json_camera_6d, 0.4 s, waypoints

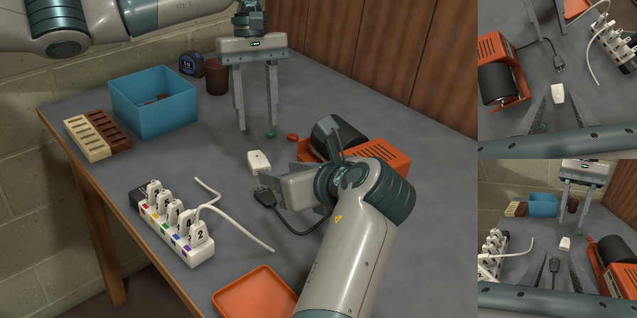R 70 24 776, -36 -7 93, 91 -25 33, 48. L 36 -75 898, 8 94 32, -96 16 -21, 54. Camera 1399, 1 -79 -62
{"right": {"position": [0.070, 0.024, 0.776], "rotation": [-0.207, -0.967, -0.152, 0.911, -0.247, 0.330], "gripper": 0.048}, "left": {"position": [0.036, -0.075, 0.898], "rotation": [0.251, 0.291, -0.923, -0.965, 0.156, -0.213], "gripper": 0.054}}

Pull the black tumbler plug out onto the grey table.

{"done": true}
